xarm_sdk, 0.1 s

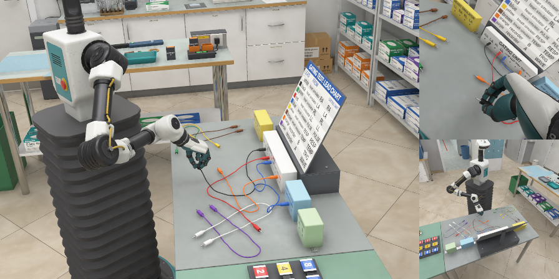R 242 -318 74, 3 8 -100, 94 -34 0, 6, tips 15 36 124, 24 57 126, 6 58 125, -10 42 56, -22 42 51. Base. Camera -673 -1648 969, 53 72 -44, 79 -61 -6
arm.set_servo_cartesian([242.4, -318.3, 74.1, -179.9, -4.7, 70.4])
arm.set_gripper_position(57)
arm.move_thumb(14.7, 36.2, 124.4)
arm.move_index(24.3, 57.0, 125.7)
arm.move_middle(5.6, 58.2, 125.1)
arm.move_ring(-10.3, 42.1, 56.2)
arm.move_little(-21.9, 41.6, 50.9)
base.move(0.0, 0.0, 0.0)

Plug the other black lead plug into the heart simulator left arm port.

arm.set_servo_cartesian([269.5, -341.1, 106.5, -179.9, -3.6, 55.5])
arm.set_gripper_position(0)
arm.move_thumb(18.0, 58.6, 115.3)
arm.move_index(21.5, 45.0, 120.9)
arm.move_middle(5.4, 49.1, 120.6)
arm.move_ring(-10.1, 41.9, 56.2)
arm.move_little(-21.3, 41.2, 51.2)
base.move(0.0, -0.1, 0.0)
